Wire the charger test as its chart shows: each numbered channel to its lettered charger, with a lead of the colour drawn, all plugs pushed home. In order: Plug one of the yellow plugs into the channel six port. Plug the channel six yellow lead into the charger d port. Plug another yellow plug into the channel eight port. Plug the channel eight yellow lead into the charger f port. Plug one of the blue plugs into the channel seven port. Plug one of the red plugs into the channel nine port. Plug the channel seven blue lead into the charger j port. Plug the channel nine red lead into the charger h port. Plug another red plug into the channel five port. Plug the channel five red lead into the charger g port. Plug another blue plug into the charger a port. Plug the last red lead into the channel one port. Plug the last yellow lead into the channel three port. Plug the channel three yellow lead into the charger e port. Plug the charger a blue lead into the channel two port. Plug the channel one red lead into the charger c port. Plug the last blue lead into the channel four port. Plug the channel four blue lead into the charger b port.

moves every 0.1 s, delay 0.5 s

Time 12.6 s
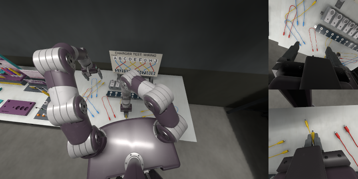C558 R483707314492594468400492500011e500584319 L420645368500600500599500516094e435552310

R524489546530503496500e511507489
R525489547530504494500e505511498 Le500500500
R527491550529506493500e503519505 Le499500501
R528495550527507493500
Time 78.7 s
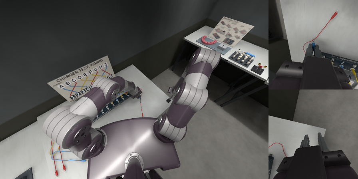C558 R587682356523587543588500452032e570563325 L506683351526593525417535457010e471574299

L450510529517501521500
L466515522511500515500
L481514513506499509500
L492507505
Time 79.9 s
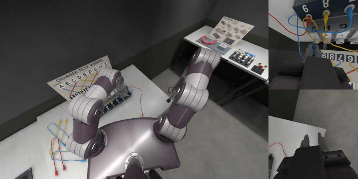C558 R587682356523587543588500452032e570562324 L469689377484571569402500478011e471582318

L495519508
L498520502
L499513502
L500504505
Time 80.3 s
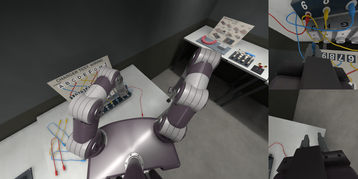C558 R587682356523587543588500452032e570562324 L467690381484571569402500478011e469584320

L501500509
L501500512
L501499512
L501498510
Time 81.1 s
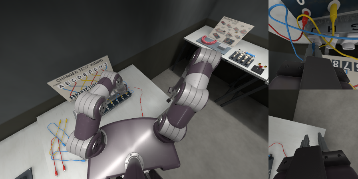C558 R587682356523587543588500452032e570562324 L466699389484571569402500478011e468594324

L498499492
hold
L499500499
hold
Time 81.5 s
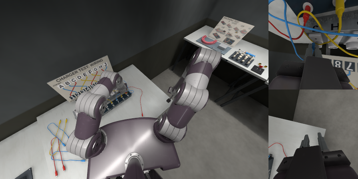C558 R587682356523587543588500452032e570562324 L466699390484571569402500478011e468593324

L499501499
L499503498
L499505498
L499507498
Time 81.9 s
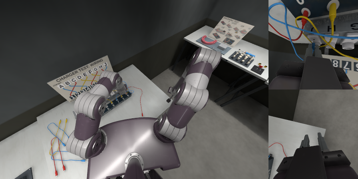C558 R587682356523587543588500452032e570562324 L466699388484571569402500478011e468593324

L499508498
L498509498
L498510497
L498511497
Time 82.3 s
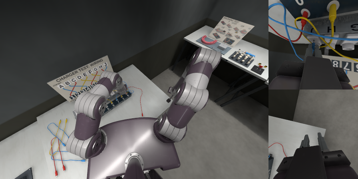C558 R587682356523587543588500452032e570562324 L465700388484571569402500478011e468594324

hold
L498507496
L498507496
hold
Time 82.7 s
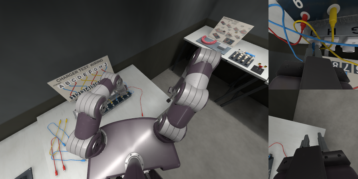C558 R587682357523587543588500452032e570563325 L465702388484569570402500478011e468597325

hold
L498504497
L498501497
L499499497
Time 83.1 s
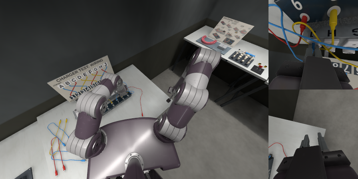C558 R587682357523587543588500452032e570563325 L465703388484569570402500478011e468597325

L499499497499500500517
hold
hold
L500487494499500499500
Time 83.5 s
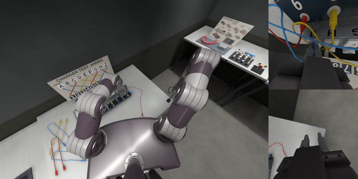C558 R587682356523587543588500452032e570562324 L465702388485570570402500478011e468597324

L502472488498500498500
L510466477492500494500
L520469465483501488504
L528483459478502485500
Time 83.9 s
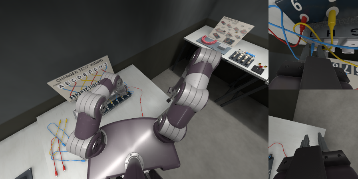C558 R587682356523587543588500452032e570562324 L465702387485571569402500478028e468596324

L532499458476502485500
L532509460475502487500
L532512463475502488500
L532511464474502488500
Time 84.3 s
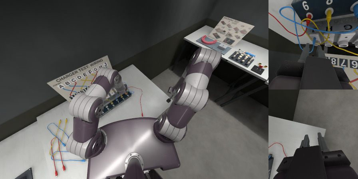C558 R587682356523587543588500452032e570562324 L470690378493580559403507479028e467579318

L531511463473503490500
L530510463473504492500
L529510462473505493500
L529509462473506495500
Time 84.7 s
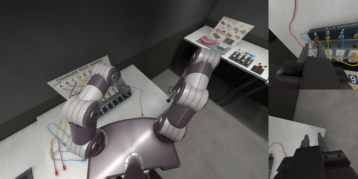C558 R587682356523587543588500452032e570562324 L485692361511596527404518477032e469574316

L528509462473507497500
L528509461474509500500
L528510461475511502500
L528515461476512503500
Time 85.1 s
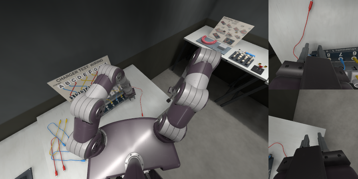C558 R587682356523587543588500452032e570562324 L498697344523596487405519474032e473581321

Re502500504 L527521462478513504500e515534499
L517525473484510504500
L508531481489507503500
L501522491
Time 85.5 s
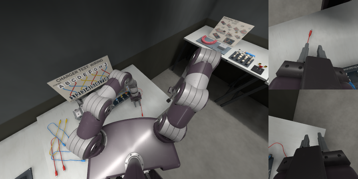C558 R587682356523587543588500452032e570562324 L511702328517584448402509482032e483596323

hold
L499501499
hold
L500500499
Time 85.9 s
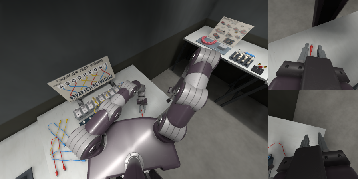C558 R587682356523587543588500452032e570563325 L518713317503569428400500495032e492620321

L500505500501499500500
L500512501
L500515501501499500500
L500516500502499500500
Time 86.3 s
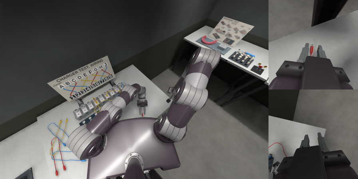C558 R587682356523587543588500452032e570563325 L519715317504569428400500495032e492622321

L500513499
L500507499
L500503499
L499502499
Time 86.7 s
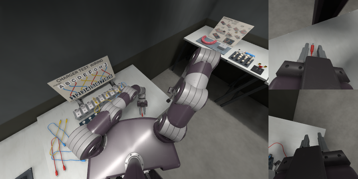C558 R587682356523587543588500452032e570563325 L519720317505570429400500494032e491628320

L499501499
hold
hold
L499501499500500500468
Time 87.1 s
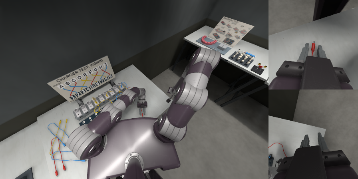C558 R587682356523587543588500452032e570563325 L519724318505571429400500493032e490632319

hold
hold
hold
hold
hold
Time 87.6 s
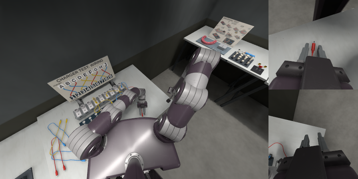C558 R587682356523587543588500452032e570563325 L519724318505570429400500493032e490633319

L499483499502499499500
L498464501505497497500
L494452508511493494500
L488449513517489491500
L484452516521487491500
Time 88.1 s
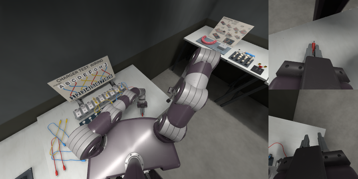C558 R587682356523587543588500452032e570563325 L519724318505570429400500493011e490633319

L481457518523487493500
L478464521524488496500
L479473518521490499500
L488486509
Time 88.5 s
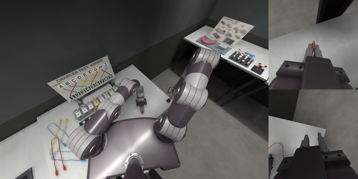C558 R587682356523587543588500452032e570563325 L517706321519580443402512483012e488599324

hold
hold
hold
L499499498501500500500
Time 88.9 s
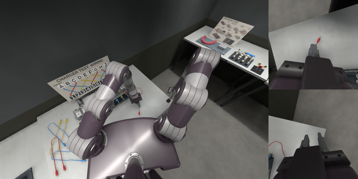C558 R587682356523587543588500452032e571563325 L509691330534592479408527472000e479573320

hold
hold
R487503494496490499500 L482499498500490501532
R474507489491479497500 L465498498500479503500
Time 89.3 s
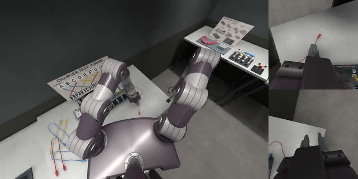C558 R587682356523587543588500452032e570563325 L508690331533592480408527472000e478572320

R466509486488472496500 L456497497499471503500
R464509485488468497500 L452497497498467503500
R464509485492466499500 L454497497498465501500
R464510486496464501500 L459497497498465499500
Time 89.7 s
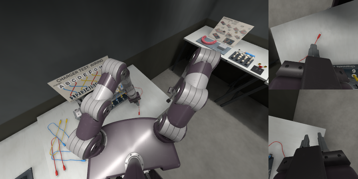C558 R585683355521588542591499458032e569563326 L505690331534593483410527466015e476570320

R464510486498464503500 L462498497498465497500
R465509486500464504500 L462498498498464497500
R466508487500463504500 L462497499498465497500
R467507487500463504500 L463497499498465497500
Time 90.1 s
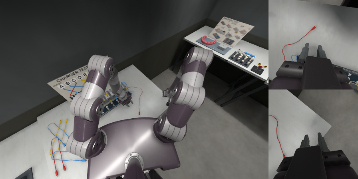C558 R570688350507594534599490505032e565564328 L486688330536593498436523427032e463566320

R468507486500464504500 L463498499498465497500
R470507486500464504500 L463498499499465496500
R472507486500464504500 L463498498499465496500
R473507487500464504500 L462497499499465497500
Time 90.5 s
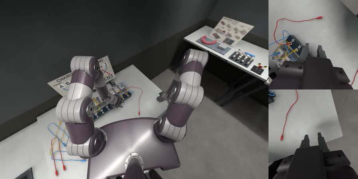C558 R555692344486594530581494558032e564569331 L469687330538591515484522404032e447565317

R475507487500464503500 L462497499499465497500
R476506487500464503500 L461498498499464497500
R477506486499464502500 L459497498500464497500
R479506487499464501500 L459497497500465497500
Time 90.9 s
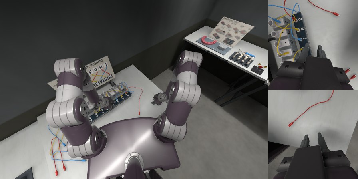C558 R541696339468593516538497592032e562573335 L453687329531590532538519409032e434566314

R481506488500464501500 L458498496499465497500
R481506488500464500500 L456497496499465497500
R482506488500464500500 L455497496500465497500
R482506488500464500500 L453497495500464497500
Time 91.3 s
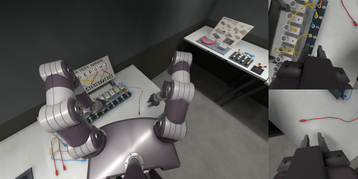C558 R530699333462592495483499599032e553577340 L436686329515589543580515442032e424565309

R483508489500464500500 L451497495500464498500
R483509489500464500500 L449496495500465498500
R483512490501464500500 L446496493500465498500
R484517491501466500500 L444496493501465498500
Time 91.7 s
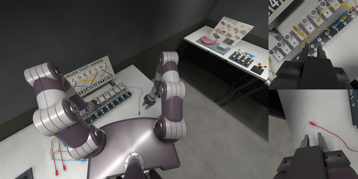C558 R522702328471592474433499574032e539580344 L417685327496589546599509491032e416564304

R490522494500476500500 L449496494503470499500
R497524498500488500500 L458496496504476500500
R501515499 L476497498503486501500
hold
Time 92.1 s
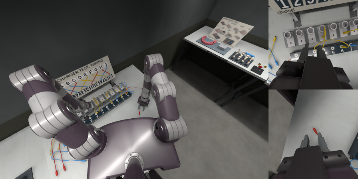C558 R514707324490592463404500527032e521584343 L394684325477590538590504543032e410563299

R502500500
hold
hold
hold
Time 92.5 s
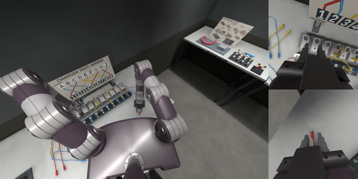C558 R512716322499592462400501503032e513593343 L376683323467589532569500572032e405563296

hold
R502499500 L502498500
hold
L501499500
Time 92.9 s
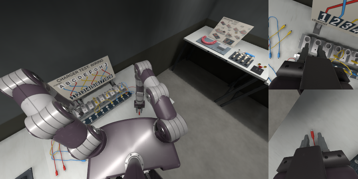C558 R511716322499592462400500504032e513593343 L376683323466588532569500572032e405563296

hold
hold
R503507498501499500500
R504514498
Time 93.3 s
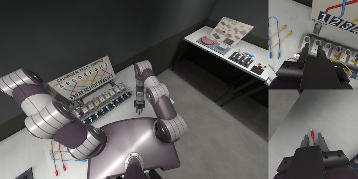C558 R512716323499592462400500504032e513593343 L376683323466588532569500572032e405563296

R504516499
R503515498
R502511499
R501506499
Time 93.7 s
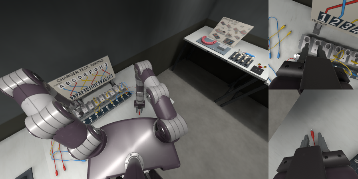C558 R512717322499593462400500503032e513595343 L376683323466588532569500572032e405563296

R501503499
R501501499
hold
hold
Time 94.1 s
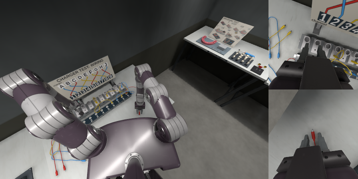C558 R513724322499593462400500503032e513601344 L376683323466588532569500572032e405563296

R501500499500500500468
hold
hold
hold
hold
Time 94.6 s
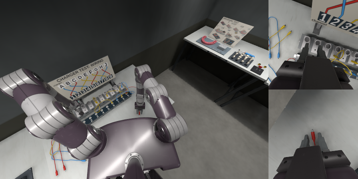C558 R513725322499593463400500503032e513602344 L376683323466588532569500572032e405563296

hold
R500482499500500502500
R499463501500499505500
R493452507501496513500
R488449511504494521500
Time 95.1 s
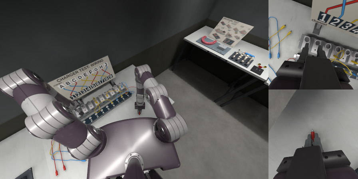C558 R513725322499593463400500503011e513602344 L376683323466588532569500572032e405563296

R486454515511491522500
R486463519518489520500
R486468521521489519500e517471485
R485471523522489518500e514478488
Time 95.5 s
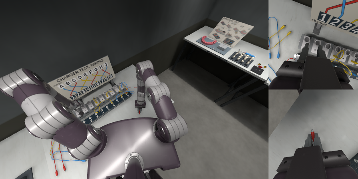C558 R511711324491593464400490500011e517588343 L376683323466588532569500572032e405563296

R482476525522488519500e512487490 Le497499503
R480480528522487519500
R479484530523487518500
R478488531524486517500
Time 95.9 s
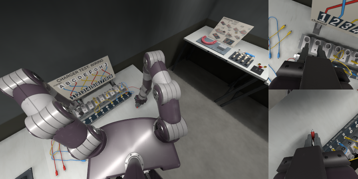C558 R505694332466593483409463479011e526571337 L376683323466588532569500572032e405563296

R478492532526486516500
R478496532527486516500
R477498532527486515500
R477499533527486514500
